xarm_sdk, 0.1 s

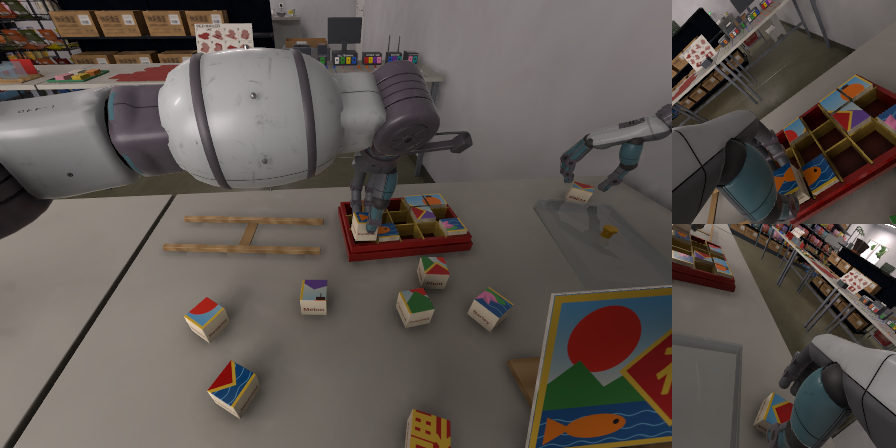R 648 -842 65, 0 0 -100, 84 54 0, 52, tips 21 22 153, 30 94 154, 6 94 155. L 667 -236 88, -9 11 -99, -98 19 11, 40, tips 21 -28 153, 30 -88 154, 5 -88 154. Base. Camera 266 -28 431, 73 -25 -63, -33 -94 0
right.set_servo_cartesian([648.5, -842.2, 65.3, -179.9, -0.2, 122.4])
right.set_gripper_position(372)
right.move_thumb(21.0, 21.6, 153.0)
right.move_index(29.7, 93.9, 154.4)
right.move_middle(6.0, 94.2, 154.5)
left.set_servo_cartesian([667.1, -235.8, 87.6, 173.9, 5.2, -101.7])
left.set_gripper_position(282)
left.move_thumb(21.0, -28.2, 152.8)
left.move_index(29.9, -87.9, 154.5)
left.move_middle(5.2, -88.4, 154.0)
base.move(0.0, 0.0, 0.0)

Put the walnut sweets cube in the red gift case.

right.set_servo_cartesian([648.5, -842.2, 60.3, -180.0, -0.2, 122.4])
right.set_gripper_position(371)
right.move_thumb(21.1, 21.2, 153.0)
right.move_index(29.7, 93.9, 154.3)
left.set_servo_cartesian([669.3, -238.7, 85.6, 173.9, 5.2, -101.7])
left.set_gripper_position(179)
left.move_thumb(22.0, -38.1, 150.8)
left.move_index(29.8, -81.6, 153.3)
left.move_middle(5.3, -84.9, 153.1)
